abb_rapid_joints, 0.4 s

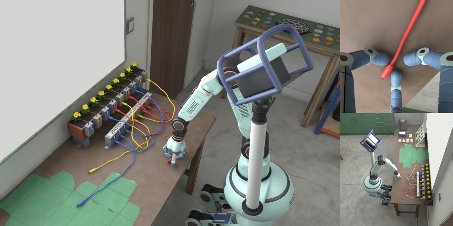R joints -12 11 134 6 21 -163, 309 91 0, 2 8 -100, -98 19 0, 26, tips 0 -21 132, 18 11 131, -18 11 132. Torso joints 137. Base. Camera -55 1090 1228, 29 -70 -65, -89 -44 8
MoveAbsJ [-12.0,11.3,134.4,6.0,21.0,-162.8], vmax, fine, tool0;
g_MoveTo 26.2;
Set_thumb [0.0,-21.0,132.5];
Set_index [18.2,10.6,131.4];
Set_middle [-18.4,10.6,132.4];
Set_torso [137.0];
Set_base [0.0,0.0,0.0];

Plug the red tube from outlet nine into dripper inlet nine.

MoveAbsJ [-11.8,11.2,134.3,6.1,21.2,-163.1], vmax, fine, tool0;
g_MoveTo 19.3;
Set_thumb [0.0,-16.6,132.6];
Set_index [14.7,8.6,132.8];
Set_middle [-14.9,8.6,132.4];
